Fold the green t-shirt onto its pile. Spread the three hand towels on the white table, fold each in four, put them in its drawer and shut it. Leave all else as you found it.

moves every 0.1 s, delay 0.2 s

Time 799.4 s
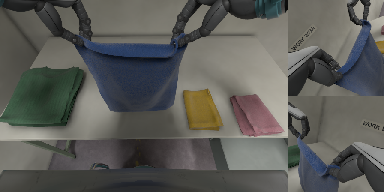C557 R520546315451587494458482589000t516542623i522557626m504556625e606560286 L464546315510599514444517419000t516457622i521441626m503443625e391550286 E500557

hold
hold
hold
hold
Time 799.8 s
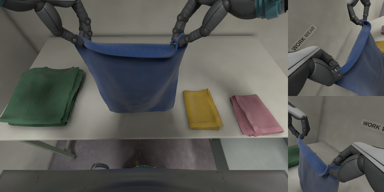C557 R520546315451587494458482589000t516542623i522557626m504556625e606560286 L464546315510599514444517419000t516457622i521441626m503443625e391550286 E500557

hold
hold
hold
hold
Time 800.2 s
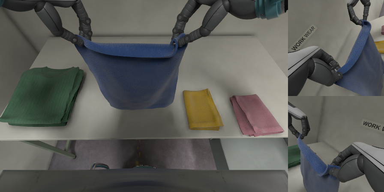C557 R520546315451587494458482589000t516542623i522557626m504556625e606560286 L464546315510599514444517419000t516457622i521441626m503443625e391550286 E500557

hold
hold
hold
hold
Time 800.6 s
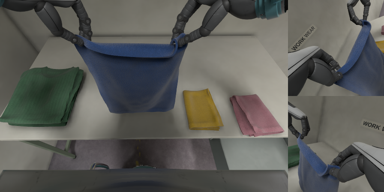C557 R520546315451587494458482589000t516542623i522557626m504556625e606560286 L464546315510599514444517419000t516457622i521441626m503443625e391550286 E500557

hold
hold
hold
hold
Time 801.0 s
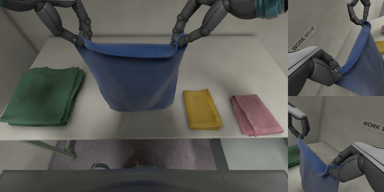C557 R520546315451587494458482589000t516542623i522557626m504556625e606560286 L464546315510599514444517419000t516457622i521441626m503443625e391550286 E500557

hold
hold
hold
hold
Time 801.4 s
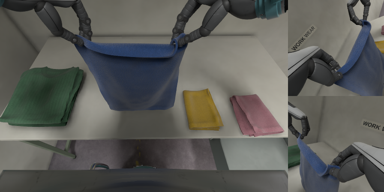C557 R520546315451587494458482589000t516542623i522557626m504556625e606560286 L464546315510599514444517419000t516457622i521441626m503443625e391550286 E500557

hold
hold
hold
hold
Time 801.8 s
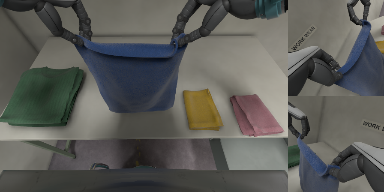C557 R520546315451587494458482589000t516542623i522557626m504556625e606560286 L464546315510599514444517419000t516457622i521441626m503443625e391550286 E500557

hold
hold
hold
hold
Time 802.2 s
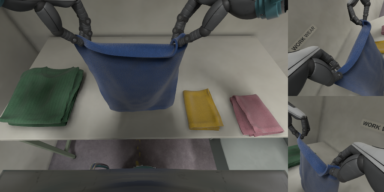C557 R520546315451587494458482589000t516542623i522557626m504556625e606560286 L464546315510599514444517419000t516457622i521441626m503443625e391550286 E500557

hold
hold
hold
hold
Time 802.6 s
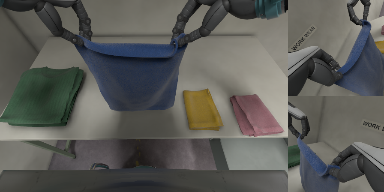C557 R520546315451587494458482589000t516542623i522557626m504556625e606560286 L464546315510599514444517419000t516457622i521441626m503443625e391550286 E500557

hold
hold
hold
R500504501 L499504500501500500500
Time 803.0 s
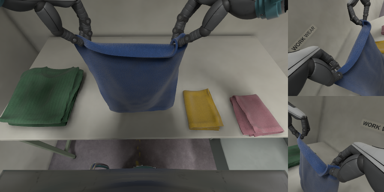C557 R520546315451587494458482589000t516542623i522557626m504556625e606560286 L464546315510599514444517419000t516457622i521441626m503443625e391550286 E500557

R500508501501500500500 L499508501501499499500
R500511502 L500512502
R500513503 L500513502
R500515504501500501500 L500515504501499500500
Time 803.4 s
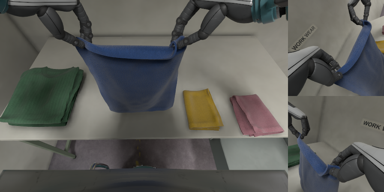C557 R520548315451587495458482589000t516542623i522557626m504556625e607561285 L464548315511598515445518419000t516457622i521441626m503443625e390552285 E500557

R500516505 L500516505501498500500
R501517510501501500500 L500518509501498499500
R501519515501502500500 L500519514501498499500
R500521519 L499521519501497500500
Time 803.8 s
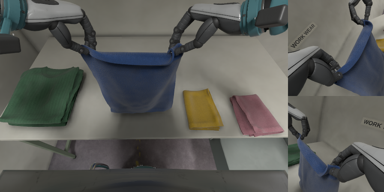C557 R520555317450586495458480589000t516542623i522557626m504556625e608565282 L464555317510598516446519418000t516457622i521441626m503443625e389556283 E500557

R500522521501501500500 L499521522501496500500
R501522522502502500500 L500522522501497499500
R501522522502502501500 L500522522502497499500
R500522523501502501500 L500523523502497499500
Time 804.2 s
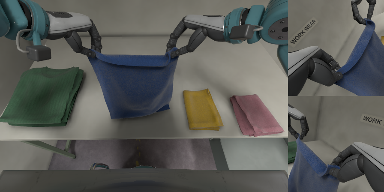C557 R520564326450586497460479589000t516542623i522557626m504556625e607570279 L464563326510598517450520416000t516457622i521441626m503443625e388561280 E500557

R500523524501502501500 L500523525502496499500t503475487
R500524526502503500500 L500524525501496499500
R500524526502503500500 L500524525501497499500
R500523525 L500523525502497500500
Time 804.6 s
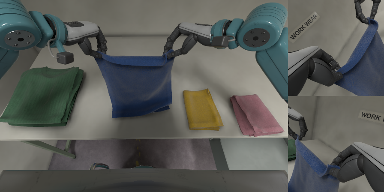C557 R520573336449586500462477590000t516542622i522557626m504556625e605575277 L464573336511597520455522414000t516457622i521441626m503443625e390567278 E500557

R500523525501502501500 L500523525502497500500
R500524525502503501500 L500524526502497499500
R500525526502503501500 L500525527502497499500
R501524527502503500500 L500524527502496499500
